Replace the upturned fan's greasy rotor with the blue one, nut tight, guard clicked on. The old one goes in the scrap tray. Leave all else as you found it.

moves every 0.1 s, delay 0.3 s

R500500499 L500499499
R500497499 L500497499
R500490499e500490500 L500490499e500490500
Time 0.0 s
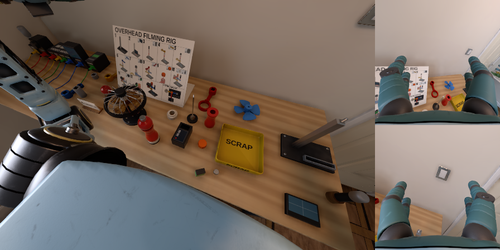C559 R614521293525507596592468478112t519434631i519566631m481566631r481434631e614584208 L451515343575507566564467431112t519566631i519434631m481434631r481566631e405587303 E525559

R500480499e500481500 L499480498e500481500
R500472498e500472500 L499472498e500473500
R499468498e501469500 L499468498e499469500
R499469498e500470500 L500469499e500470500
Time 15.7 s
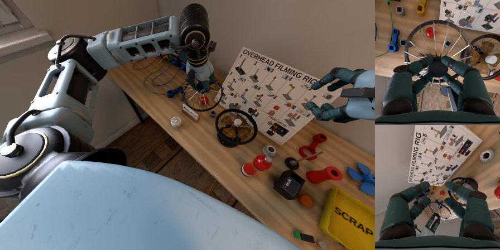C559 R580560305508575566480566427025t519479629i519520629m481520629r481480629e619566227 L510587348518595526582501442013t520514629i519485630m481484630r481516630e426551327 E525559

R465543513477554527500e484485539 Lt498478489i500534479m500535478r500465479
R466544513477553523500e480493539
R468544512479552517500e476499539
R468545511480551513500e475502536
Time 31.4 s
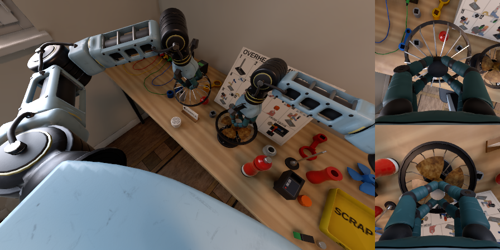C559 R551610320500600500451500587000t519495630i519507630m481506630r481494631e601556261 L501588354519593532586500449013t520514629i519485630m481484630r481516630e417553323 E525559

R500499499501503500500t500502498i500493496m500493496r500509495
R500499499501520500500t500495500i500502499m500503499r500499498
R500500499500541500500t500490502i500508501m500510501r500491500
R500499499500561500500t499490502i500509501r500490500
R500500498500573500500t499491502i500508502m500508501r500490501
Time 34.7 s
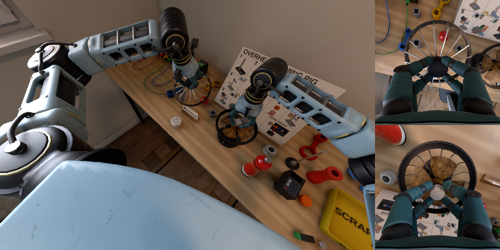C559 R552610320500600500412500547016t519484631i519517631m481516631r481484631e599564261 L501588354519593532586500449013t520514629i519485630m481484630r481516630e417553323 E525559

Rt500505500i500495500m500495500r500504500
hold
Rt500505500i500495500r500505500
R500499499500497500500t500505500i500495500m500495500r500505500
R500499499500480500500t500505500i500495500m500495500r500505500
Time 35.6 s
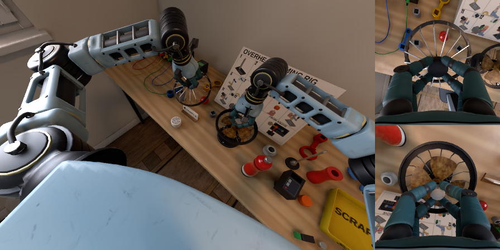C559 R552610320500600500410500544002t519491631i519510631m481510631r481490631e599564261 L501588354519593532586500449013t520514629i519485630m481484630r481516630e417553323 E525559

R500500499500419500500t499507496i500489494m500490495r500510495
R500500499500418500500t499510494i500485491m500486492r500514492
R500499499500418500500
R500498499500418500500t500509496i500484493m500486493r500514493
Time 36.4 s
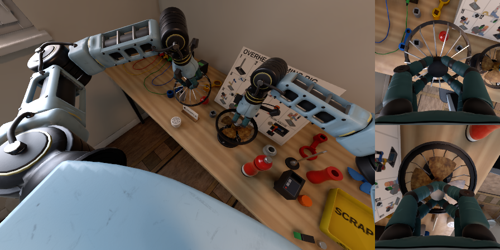C559 R552610320500600500458500409000t519499629i519505630m481506630r481494630e600561261 L501588354519593532586500449013t520514629i519485630m481484630r481516630e417553323 E525559

R500498499500418500500
R500498499500418500500t499506497
R500498499500418500500
R500498499500418500500
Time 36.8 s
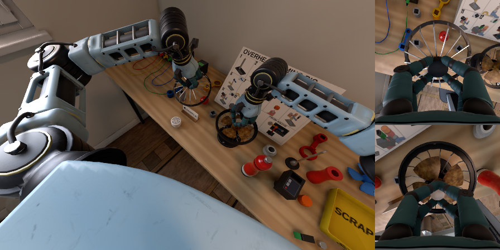C559 R552610320500600500535500406000t520499629i519505631m481506631r481494631e600559261 L501588354519593532586500449013t520514629i519485630m481484630r481516630e417553323 E525559

R500498499500418500500
R500498499500417500500
R500498499500417500500
R500498499500417500500
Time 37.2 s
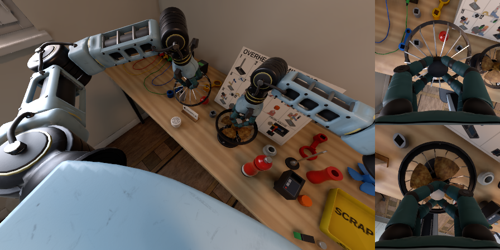C559 R551610320500600500595500468000t520499629i519505631m481505631r481494631e600558261 L501588354519593532586500449013t520514629i519485630m481484630r481516630e417553323 E525559

R500498499500418500500
R500498499500418500500
R500498499500418500500
R500498499500418500500
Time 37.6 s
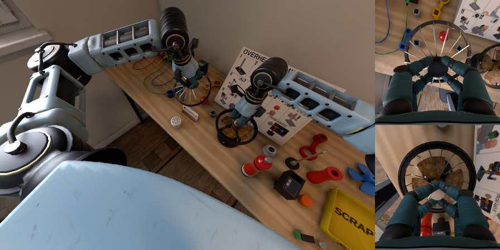C559 R552610320500600500577500564000t520499629i519506631m481505631r481493631e601557261 L501588354519593532586500449013t520514629i519485630m481484630r481516630e417553323 E525559

R500498499500422500500
R500498499500443500500
R500498499500467500500
hold
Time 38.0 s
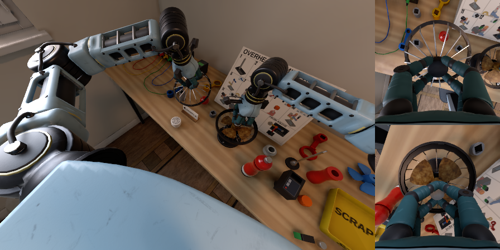C559 R551610320500600500510500600000t520499629i519506631m481505630r481493631e601556261 L501588354519593532586500449013t520514629i519485630m481484630r481516630e417553323 E525559

R500498499500495499500t499505498i500488494m500489495r500512495
Rt499503499i500490495m500491496r500510496
hold
hold
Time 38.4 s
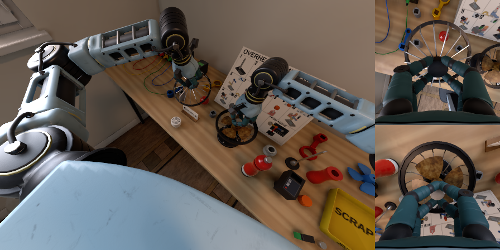C559 R551610320499600500451500587000t520499629i519506631m481505630r481493631e601556261 L501588354519593532586500449013t520514629i519485630m481484630r481516630e417553323 E525559

R501499498t499499499i500495497m500495497r500506496
R501499498500504500500t499491501i500504499m500504499r500498499
R501500498500520500500t499486502i500510501m500510501r500492500
R501500498500541500500t499486502i500511501m500511501r500491501
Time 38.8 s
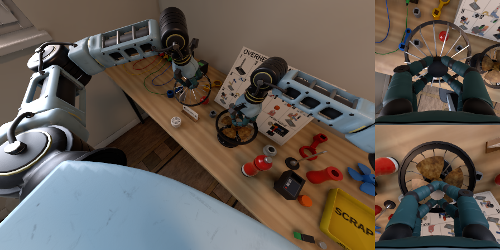C559 R551609320500600500450500587000t520499630i519505631m481505631r481493631e601555262 L501588354519593532586500449013t520514629i519485630m481484630r481516630e417553323 E525559

R500500498501560500500t499489501i500510501m500510501r500491501
R500500499501572500500t499496500i500505500m500504500r500496500
R500500499501578501500t500499500i500501500
R500500499500581501500t500502500m500499500r500501500
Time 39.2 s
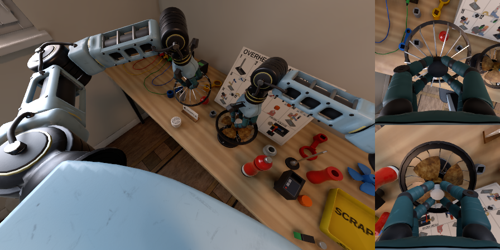C559 R552610320500600500473500596013t519485631i519514631m481514631r481486631e601556262 L501588354519593532586500449013t520514629i519485630m481484630r481516630e417553323 E525559

R500500498500582501500
R500499498500582500500
R500499499500582500500
R500499499500582500500
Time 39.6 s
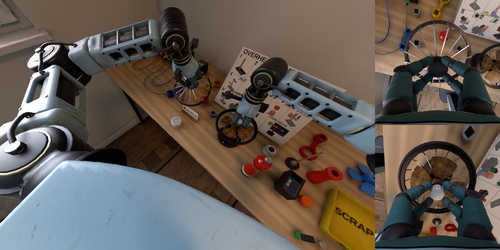C559 R552610320500600500554500584017t518483631i519517631m481517631r481484631e601557261 L501588354519593532586500449013t520514629i519485630m481484630r481516630e417553323 E525559

R500500499500582500500
R500500498501582500500
R500500498501582500500
R500499499500582500500
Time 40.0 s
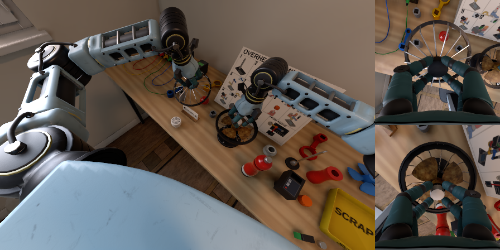C559 R552610320500600500598500521016t518484631i519516631m481516631r481484631e601558261 L501588354519593532586500449013t520514629i519485630m481484630r481516630e417553323 E525559

R500499499500582500500
R500499499500582500500
R500500499500582500500
R500500498500582500500
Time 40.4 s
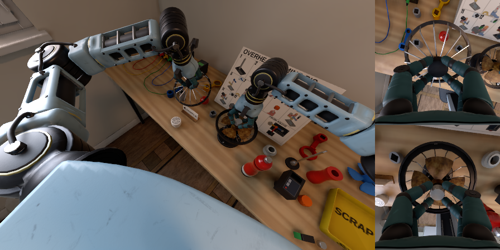C559 R552610320500600500578500437016t518484631i519516631m481516631r481484631e601559261 L501588354519593532586500449013t520514629i519485630m481484630r481516630e417553323 E525559

R500500498500583500500
R500499499500583500500
R500499499500582500500e499503500
R500499499500582500500
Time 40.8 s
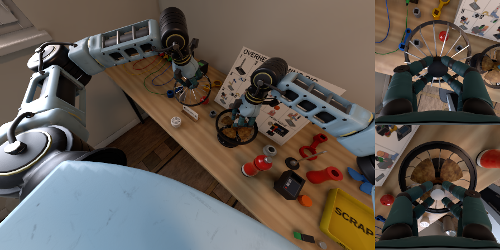C559 R552610320500600500489500401016t518484631i519516631m481516631r481484631e600561261 L501588354519593532586500449013t520514629i519485630m481484630r481516630e417553323 E525559

R501500499500582500500
R501500499500582500500
R501500499500582500500
R500499498501578500500
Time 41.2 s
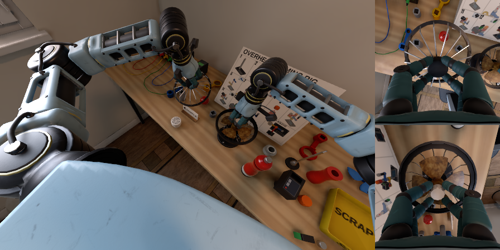C559 R551610320500600500422500438016t518484631i519516631m481516631r481484631e600562261 L501588354519593532586500449013t520514629i519485630m481484630r481516630e417553323 E525559

R500499498501558500500
hold
hold
hold
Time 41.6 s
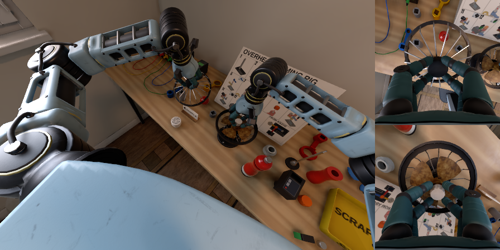C559 R552610320500600500405500531016t518484631i519516631m481516631r481484631e599564261 L501588354519593532586500449013t520514629i519485630m481484630r481516630e417553323 E525559

R500500499
hold
hold
hold
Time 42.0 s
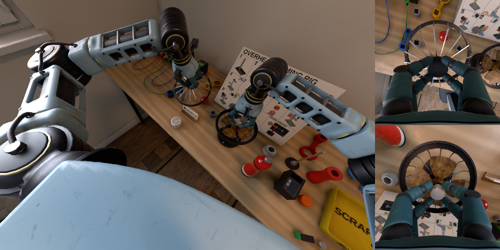C559 R552610320500600500413500549016t518484631i519516631m481516631r481484631e599565261 L501588354519593532586500449013t520514629i519485630m481484630r481516630e417553323 E525559

hold
R500500498
hold
hold
R501500499
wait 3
Rt500505500i500495500m500494500r500506500
hold
Rt500505500i500494500m500494500r500506500
R500499498500497500500t500505500i500494500m500494500r500506500
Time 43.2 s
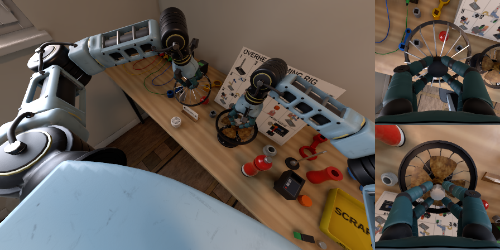C559 R552610320500600500413500549016t518484631i519516631m481516631r481484631e599565261 L501588354519593532586500449013t520514629i519485630m481484630r481516630e417553323 E525559

R500499498500480500500t500505500i500500499m500494500r500506500
R500499499500460500500t500501499i500498499m500498499r500502499
R500499499500440500500t500505498i500491497m500492497r500508497
R500499499500428500500t500508496i500486495m500488494r500513494
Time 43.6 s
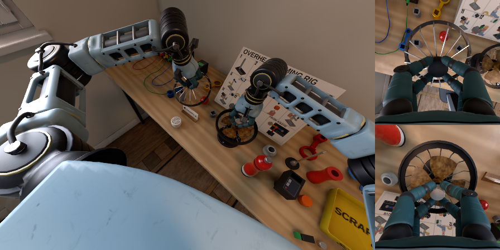C559 R552610320500600500413500548007t518489631i519512632m481510631r481490632e599565261 L501588354519593532586500449013t520514629i519485630m481484630r481516630e417553323 E525559

R500498499500422500500t500510496i500483493m500485493r500516492
R500498499500419500500
R500498498500418500500
R500498498500418500500
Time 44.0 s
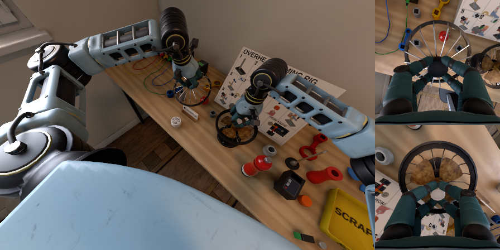C559 R552610320500600500400500507000t519493630i519508631m481507631r481493631e600563261 L501588354519593532586500449013t520514629i519485630m481484630r481516630e417553323 E525559

R500498498500418500500
R500498499500418500500
R501497499500417500500
R501497499501417500500
